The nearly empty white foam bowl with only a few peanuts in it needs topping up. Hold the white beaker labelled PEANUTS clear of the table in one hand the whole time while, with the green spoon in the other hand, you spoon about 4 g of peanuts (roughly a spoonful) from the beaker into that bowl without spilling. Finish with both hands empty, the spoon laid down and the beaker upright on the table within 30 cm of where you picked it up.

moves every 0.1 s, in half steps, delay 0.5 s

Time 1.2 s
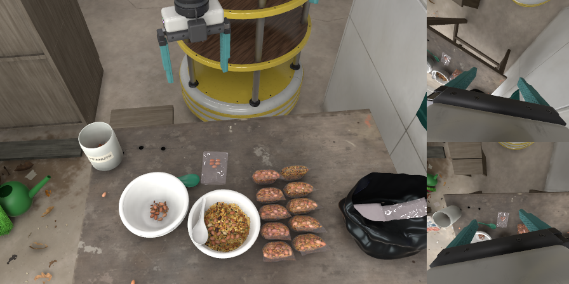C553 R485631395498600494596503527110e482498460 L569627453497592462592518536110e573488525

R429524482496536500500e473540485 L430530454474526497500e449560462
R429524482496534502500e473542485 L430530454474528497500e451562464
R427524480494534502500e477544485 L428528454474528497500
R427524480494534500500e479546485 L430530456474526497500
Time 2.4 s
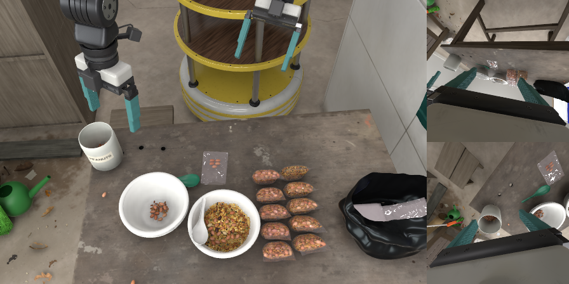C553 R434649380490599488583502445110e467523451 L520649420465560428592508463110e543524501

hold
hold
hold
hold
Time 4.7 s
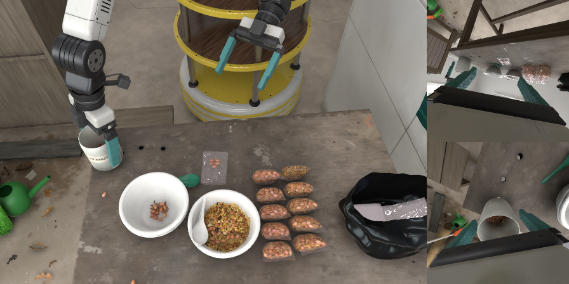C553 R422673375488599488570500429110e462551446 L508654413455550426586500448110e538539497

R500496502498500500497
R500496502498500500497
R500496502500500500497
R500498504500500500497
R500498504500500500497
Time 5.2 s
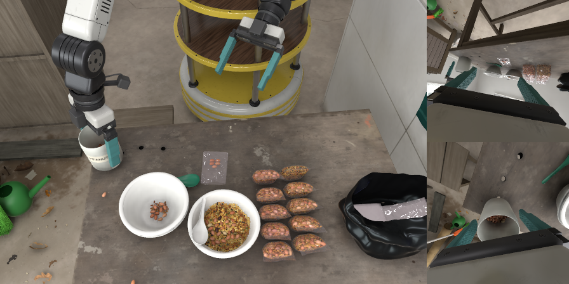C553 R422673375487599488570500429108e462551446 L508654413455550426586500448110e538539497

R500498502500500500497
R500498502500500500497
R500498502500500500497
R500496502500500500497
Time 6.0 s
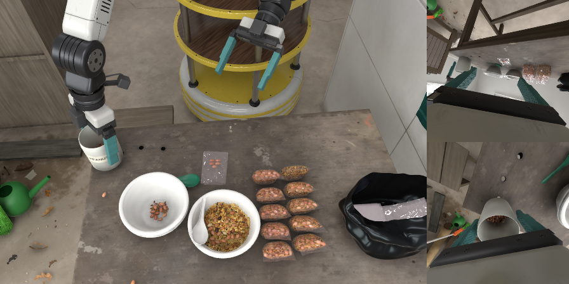C553 R422673375487598488570500429096e462551446 L508654413455550426586500448110e538539497

R502496502498500500497
R500496504500500500497
R500498504500500500497
R500498502500500500497
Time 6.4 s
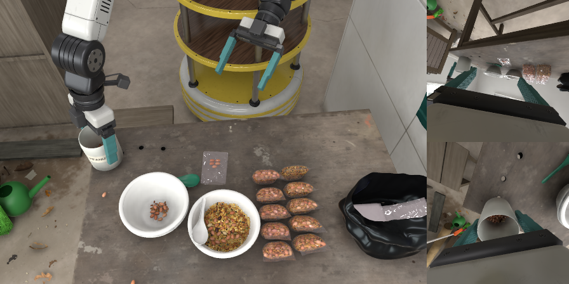C553 R422672375487599488570501429090e462551446 L508654413455550426586500448110e538539497

hold
R500498502500500500497
hold
hold
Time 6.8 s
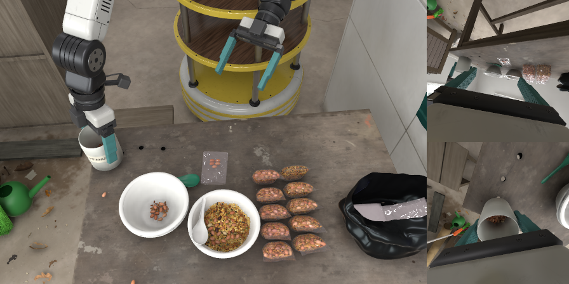C553 R422672375487598488570500429084e462550446 L508654413455550426586500448110e538539497

R510478506500502500500
R524460509500504500500
R548458512500508500500
R571468520500512500500
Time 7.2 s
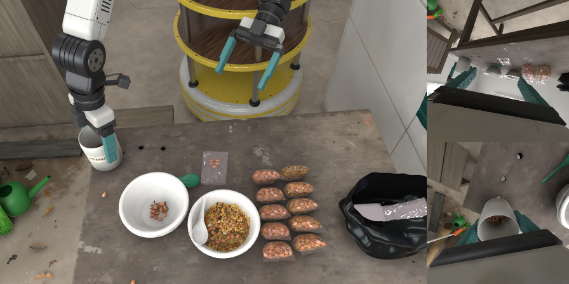C553 R422672375487598488570500429083e462550446 L508654413455550426586500448110e538539497

R587482521500514500500
R591492525500516500500
R593498525500516500500
R593498525500514500500
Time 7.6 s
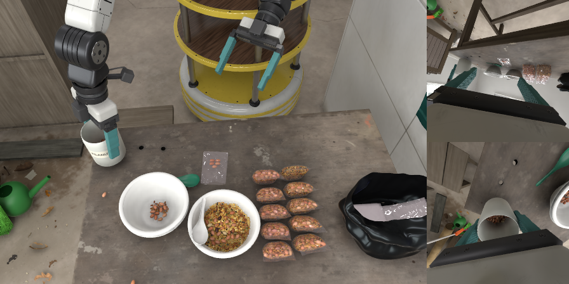C553 R426667376487598488569500427083e464545446 L508654413455550426586500448110e538539497

R593496525502514500500
R593496525502516500500
R593498523500516500500e568486494
R591498523500514500500
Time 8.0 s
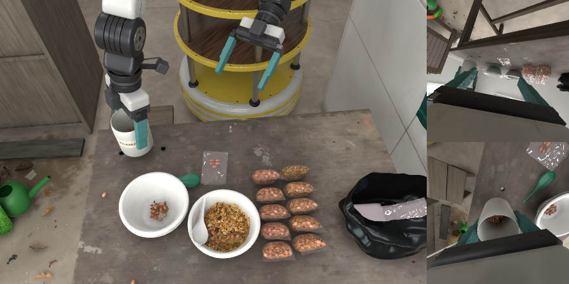C553 R443664380486598489561500421083e476533443 L508654413455550426586500448110e538539497

R583502521500512500500
R571508520502512500500
R547522514
R524532507500502498500
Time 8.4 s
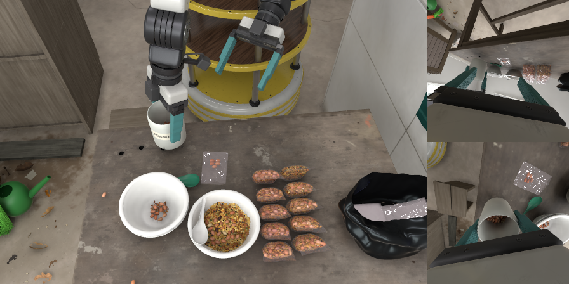C553 R463664385485598491552500414083e493526441 L508654413455550426586500448110e538539497

R510530504
R506520504
R502508504
hold
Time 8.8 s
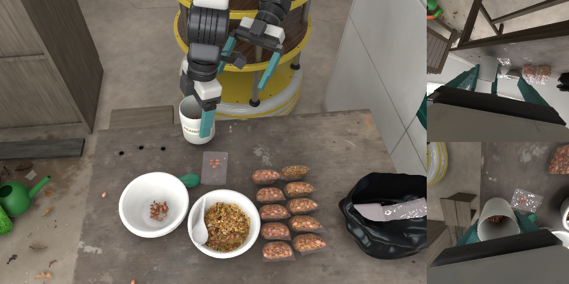C553 R483666390484598493542501409083e507524441 L508654413455550426586500448110e538539497

hold
hold
R500498502500500500497
R500498502500500500527
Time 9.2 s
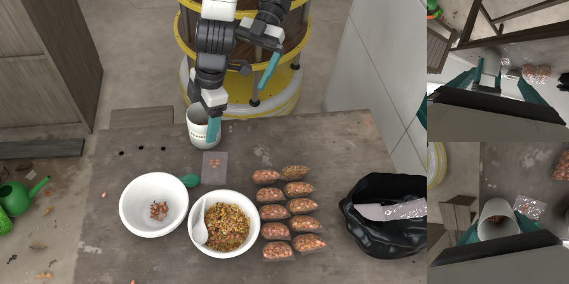C553 R485672390484599493542500409083e509529439 L508654413455550426586500448110e537539497

hold
hold
hold
hold
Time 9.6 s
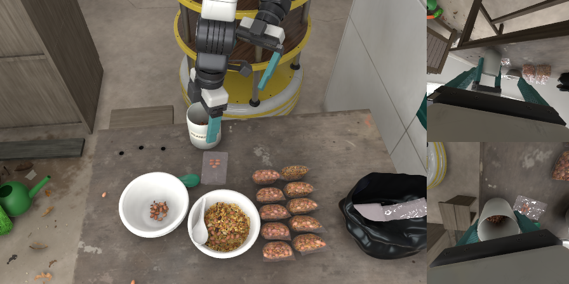C553 R485672391484599493542500409083e509529439 L508654413455550426586500448110e538539497

R498498502
hold
hold
hold
R500484502
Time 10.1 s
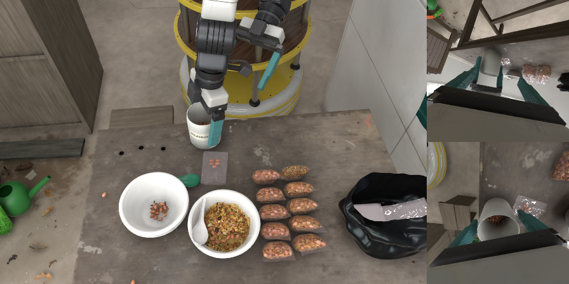C553 R485672390484599493542500409110e509529439 L508654413455550426586500448110e538539497

R500462502
R500438502
R500424502
R502428502
R500442502
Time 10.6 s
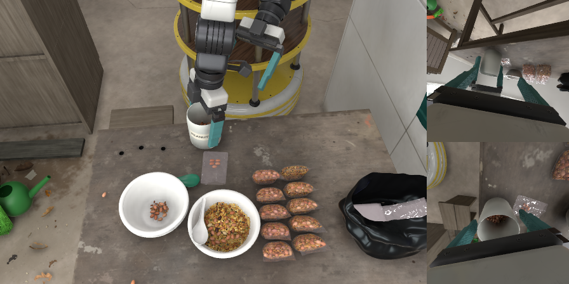C553 R485672390484599493542500409110e509529439 L508654413455550426586500448110e538539497

R498464502
R500484502
R500496502
hold
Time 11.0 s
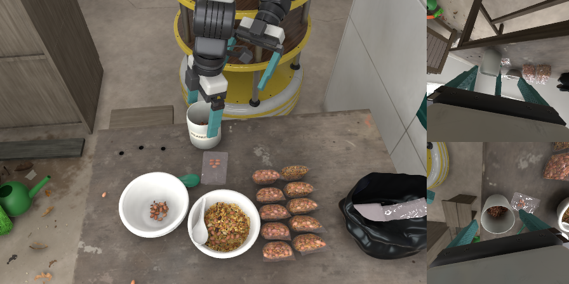C553 R485663391484599493542500409110e509520443 L508654413455550426586500448110e538539497

hold
hold
R490498490498508498460
R479498477498518496460 L498498500
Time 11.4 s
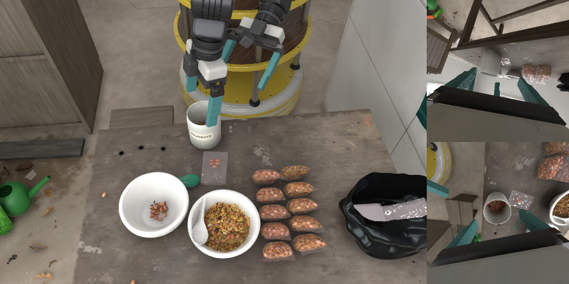C553 R485652391484599493542500409110e509514446 L508654413455550426586500448110e538539497

R469498465500526494460 L490504494
R465498457500532492460 L482510489
R460502453498534490460 L473514483
R460506453498534490460 L467514477
R460512453498534490460 L461520475
R462518453498534490471 L459520473
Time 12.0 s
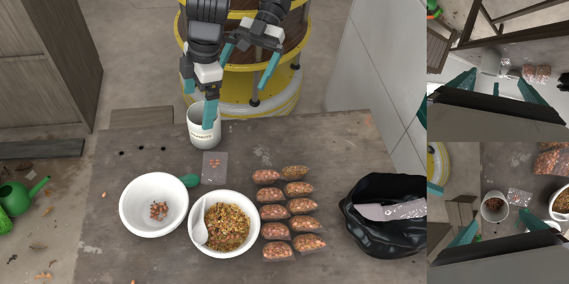C553 R483652388485599494536499407106e508515445 L508654413455550426586500448110e537539497

R462526453498532490500 L463520475
R465530457498530492500 L469516479
R471524467498524494500 L477510485
R481516477498518496500 L484506493
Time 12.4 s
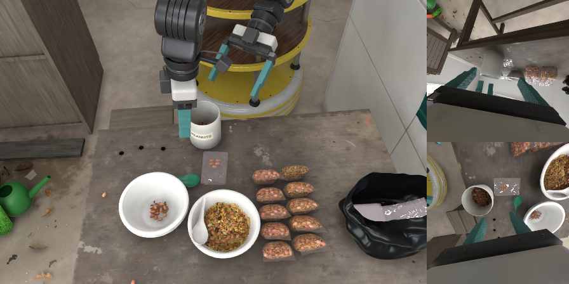C553 R474653377491600496511497401051e500524441 L502657408455550426586500448110e535544497

R490506488498510498500 L492502498
hold
L500498502
hold
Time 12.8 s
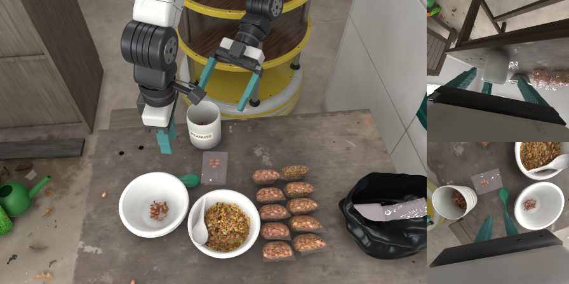C553 R466659367497600498485497401026e493541437 L494662402455550426586500448110e532552497

hold
hold
R500520498494498500500 L496502496500500500488
R500542492486494502500 L492508490
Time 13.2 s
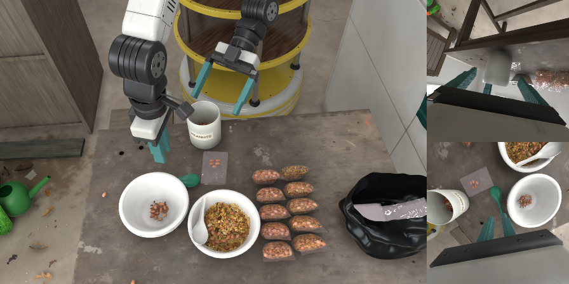C553 R464662363499600497477497403022e490548437 L492663401455550426586500448110e531554497

R498556490482494505500 L489512484
R500556490484494505500 L487510480
R500554494490496502500 L485514478
R500544494498498500500 L485514478
R500530498504500498500 L485514478
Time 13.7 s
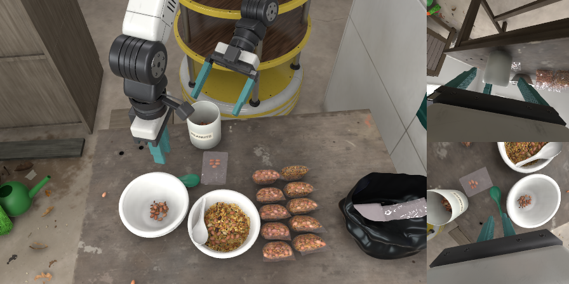C553 R464663363499600495478495403022e490548437 L492664400455550426586500448110e531555497

R500516500508500498500 L485514478
R500506502510500498500 L485514478
R500504502510500498500 L483514479
R498504502510500498500 L483512481
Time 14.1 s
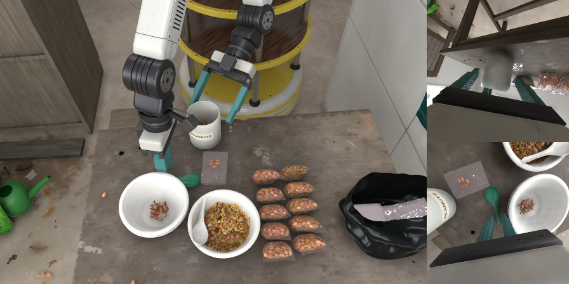C553 R463676360497599485482485403022e489554436 L489667396455550426586500448098e531561496

R500504504508500500500 L487510484
R502506506506500500500 L492508488
R502506504 L494504492
R500506506
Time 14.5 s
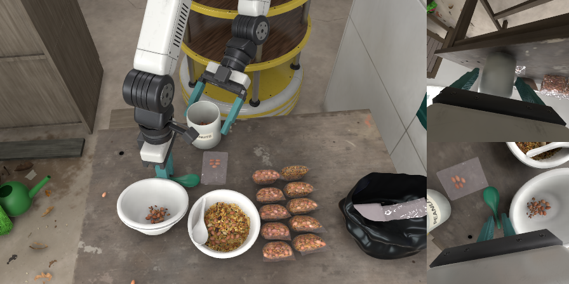C553 R463681359498600491482490402022e488565436 L486671390455550426586500448098e532570497

R500502506498500500500 L500498502
hold
hold
hold
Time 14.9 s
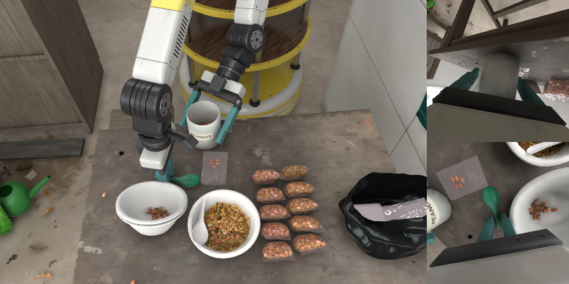C553 R463683359499600497482497402022e487577438 L483674386455550426586500448098e533580498

hold
hold
L498496506
hold
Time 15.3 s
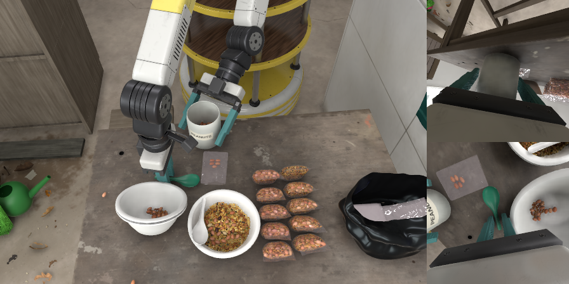C553 R463683359499600497482497402022e486578438 L482674385455550426586500448098e533582499

hold
hold
R500502504500500500497 L500496504500500500497
R500502504500500500496 L500496504500500500496
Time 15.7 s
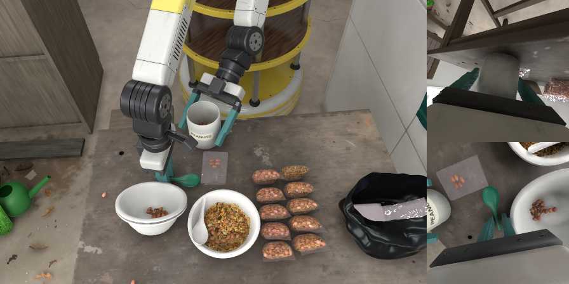C553 R463683359499600497482497402022e486578438 L482674385455550426586500448098e533582499

hold
hold
R500502502496500500497 L500498504500500500497
hold
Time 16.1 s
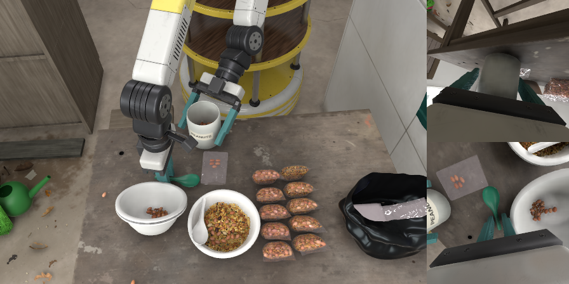C553 R463683359499600497482497402022e486578438 L482674385455550426586500448098e533581499

R498502502498500502497 L500498502498500500497
hold
R500502500496500500497 L500498504500500500497
hold
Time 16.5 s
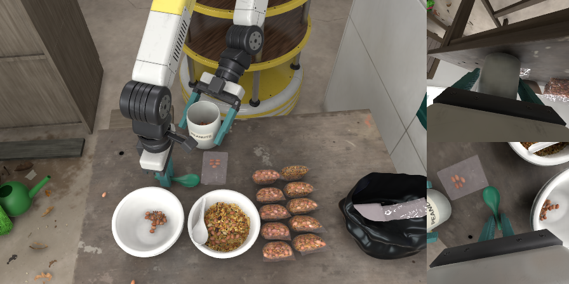C553 R463683360500600498482498402016e486580439 L482674385455550426586500448091e533581498

L500498504500500498497
hold
L500496502500500500497
hold
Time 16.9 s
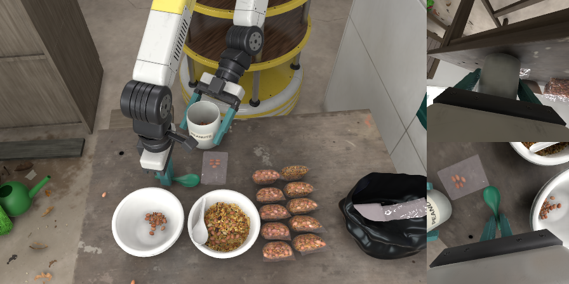C553 R463683360499600498482498402012e486579439 L482674385455549426586500448085e533581499

hold
L500496504500500500496
L500496504500500500508
hold
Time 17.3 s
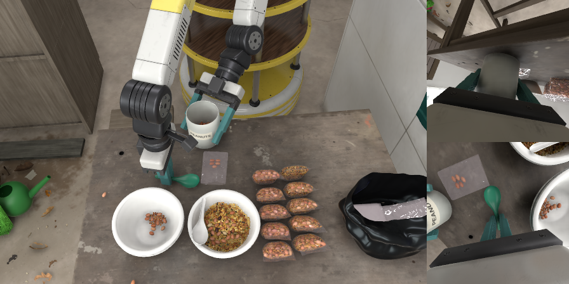C553 R463683360500600498482498402012e486578438 L482674385455550426586500448083e532581499

hold
hold
hold
hold
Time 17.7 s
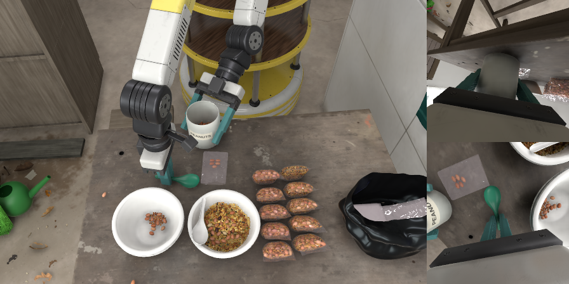C553 R463683360500600498482498402012e486578438 L482674385455550426586500448082e533581499

R498502500498500500497 L500498504498500500505
Le518508497
L500498504500500500500e532510493
R500502500496500502497 Le536512495
Le534514495
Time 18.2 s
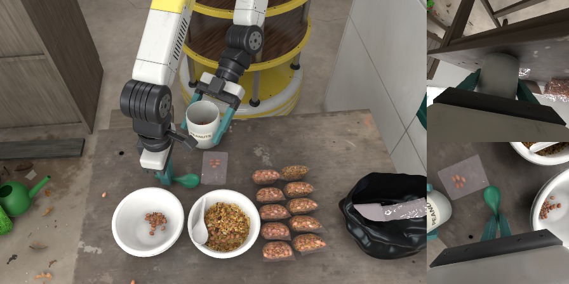C553 R463683360499600498482498402012e486578438 L482674385455550426586500448082e533581498

Le532516497
Le530518499
R498502500 Le528518499
Le526520501
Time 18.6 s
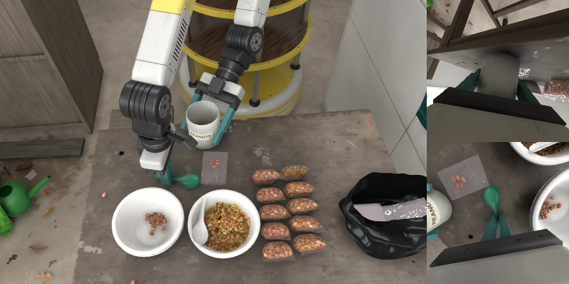C553 R463683360500600498482498402011e486580439 L482674385455550426586500449082e536582498

Le524520501
Le520520503
R498500500 Le516518503
R500490504500500500500 L498488504
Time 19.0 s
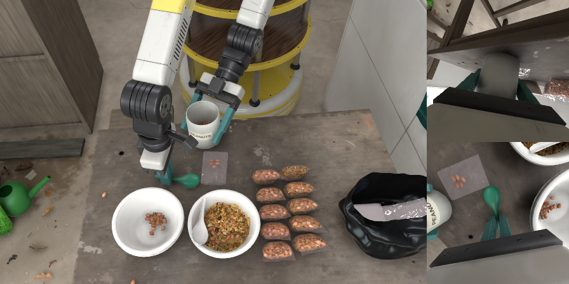C553 R463683360499600498482498402011e486579438 L482674385455550426586500448082e543584497

R500472510502500500500 L498478502
R503442522502502500500 L504460500
R505416530502502500500 L508448500
R505428530 L514456496496502494500
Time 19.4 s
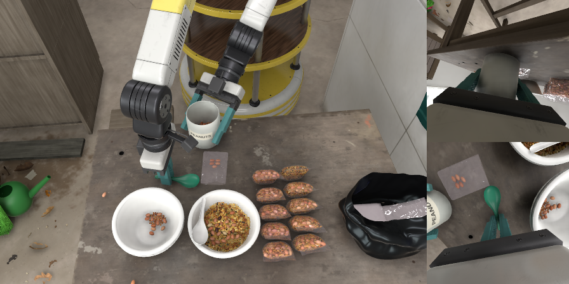C553 R463683360499600498482498402011e486579438 L482674385455550426586500448082e548587497

R499460526502504500500 L518474489492502486500
R497478526502508500500 L521484483485502480500
R495476528500508500500 L525484479481502475500
R495468532498510500500 L529480479479502471500
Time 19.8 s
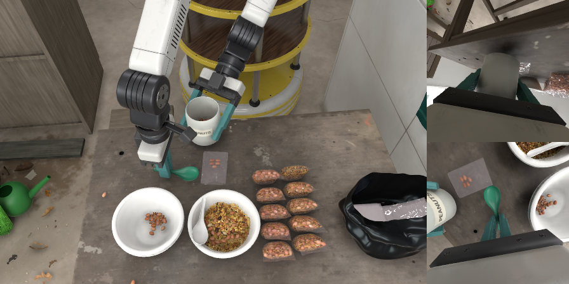C553 R463678361500600499482499402010e488568437 L482670385455550426586500448082e550583496

R493464538500512500500 L529478479479502471500
R491462540500514500500 L527480481479502471500
R493464540500514500500 L523478481479502471500
R497462540500514500500e498450514 L519476483479502471500
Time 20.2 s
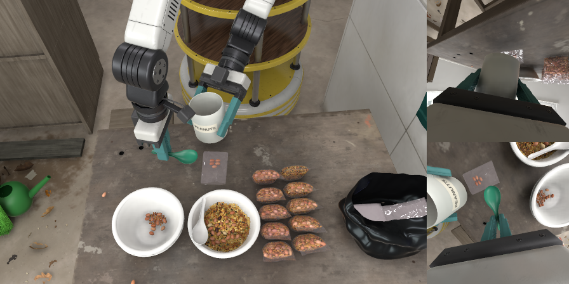C553 R463667368500600500478500403010e490550436 L487664382459549423584486447082e549575494

R501462540500514500500 L518476487479502471500
R505462542500516500500 L518478489479502471500
R511464540500516502500 L516478491479502471500
R519466537500516502500 L514478492479502471500e484514507
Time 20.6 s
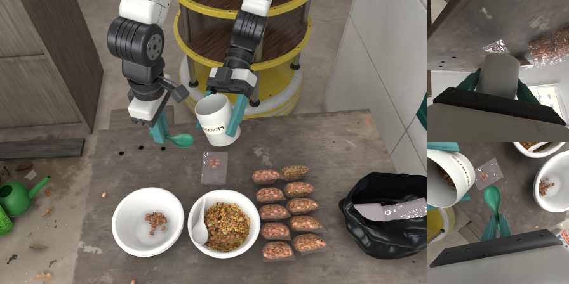C553 R462659375500600499469499405010e490537439 L493660377468544416576460449082e542571495

R525468535500516500500 L514478492479502471500e488518504
R531470531498516500500 L516478491479502471500e486520506
R537472529500516500500 L512476492477502471500
R539476525500514500500 L514478494477502473500
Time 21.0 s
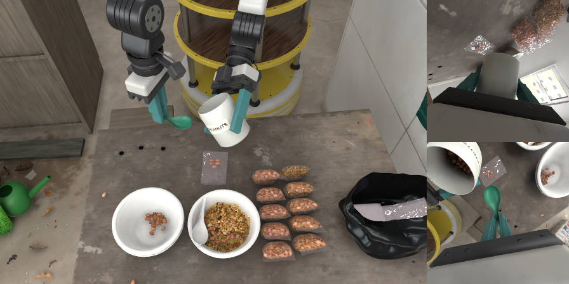C553 R463651384499600499458499409010e491524442 L497655373475537411563436456082e535570496

R539480521500512500500 L514480494479502473500e504524504
R535484515500512500500 L512476492479502471500e508524502
R530486511500510500500 L514478494481502473500e508526502
R524490511500506500500 L510484496483502479500e510524502
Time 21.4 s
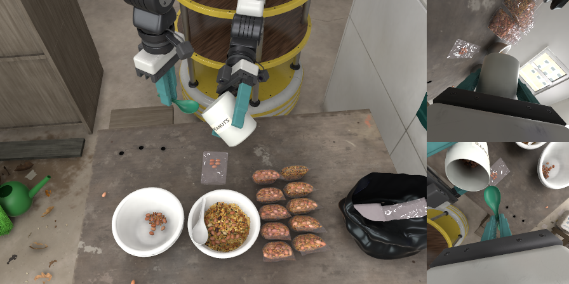C553 R468646390498600498448497414010e496513447 L500652371479529406548420465082e531572497

R518492507500504500500 L508486496487502484500e510522502
R510494506 L504490500e506514502
L500494502498500498500
hold
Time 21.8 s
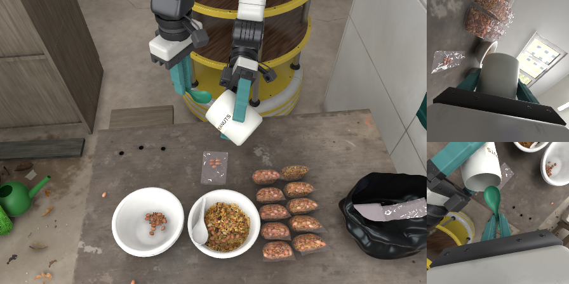C553 R477641394498600498439497421010e502507449 L503647368483516403526405480082e531576498

hold
hold
hold
hold
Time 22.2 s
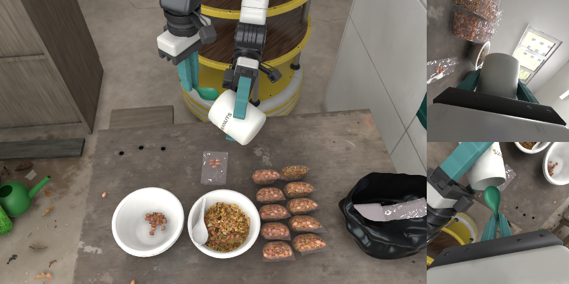C553 R480640396498600498437497423010e505505450 L504645367483511402516402486082e532579498

hold
hold
L500496504
hold
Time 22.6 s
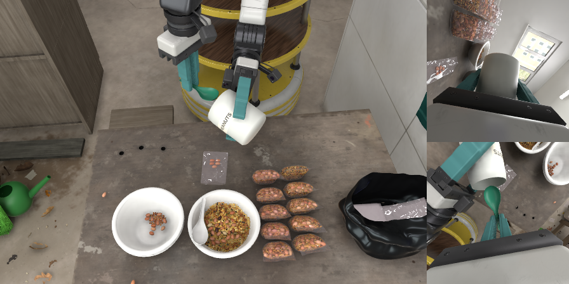C553 R480640396498600498437497422010e506505450 L504645367483511402516402487082e532579498

hold
R506492500506500508500
R512484498515500516500
R516478495519500519500
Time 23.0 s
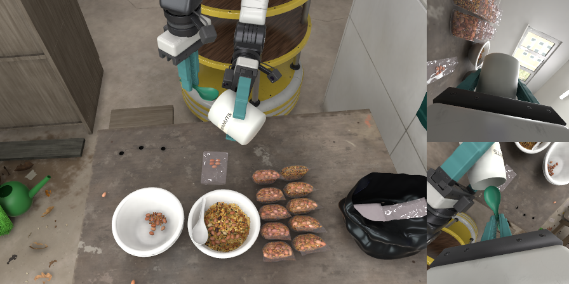C553 R480640396498600498437497422010e505505450 L504645367483511402516402486082e532579498

R514476496521502521500
R518476491521502521500
R522478489521500519500
R527484483515500516500
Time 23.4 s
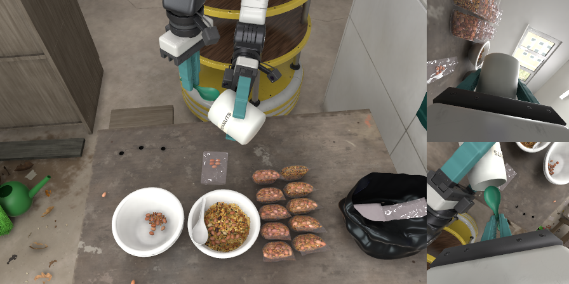C553 R481639395494600501437498422010e508506450 L504645367483511402516402486082e532579498

R529490479
R520494487494500492500
R506498498483500479500
R500498502477500473500
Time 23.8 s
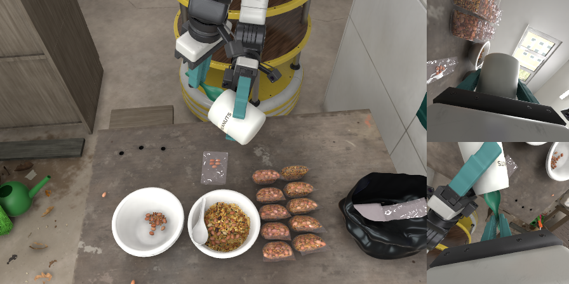C553 R484635393481597515436499423010e522512447 L504645367483511402516402486082e532579498

R502498502475500471500
R502500502477500471500
R500500502477498473500
R502500500477498473500
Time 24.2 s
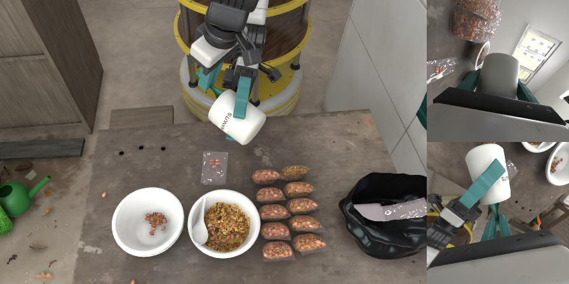C553 R490633389479596518436500423011e527517446 L504645367483511402516402486082e532578498

R502500500477500471500
R502500502477500471500
R502498502477500471500
R504498502477500471500
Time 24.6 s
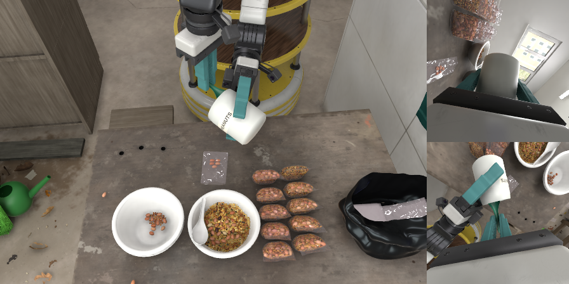C553 R490634389500600500437500423011e514506450 L504645367483511402516402487082e532578498

R502500502477500471500e385516526
R502500500475500471500e381526528
R502498500477500473500
R502494502
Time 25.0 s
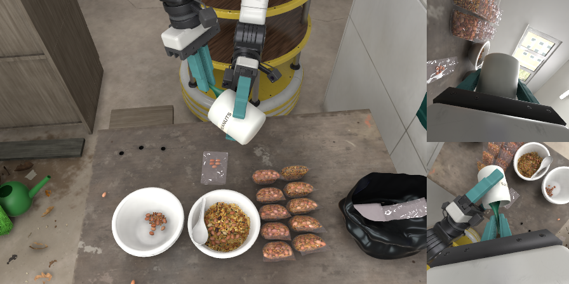C553 R490634389521596483437500422011e496501454 L504645367483511402516402486082e532578498

R498494504500498498500
R486504514506498506500
R473514525506500508500
R469516529508500510500
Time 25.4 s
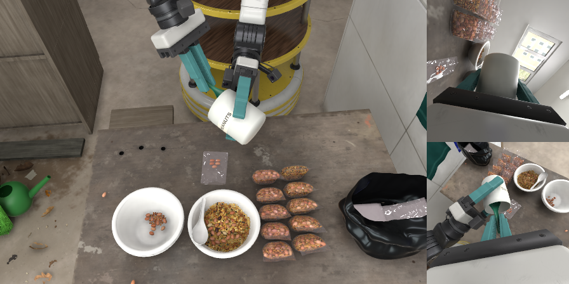C553 R491635389539586467436500423011e473503460 L504645367483511402516402486082e532578498

R473514525508500510500
R484508515
R494502508502500502500
hold
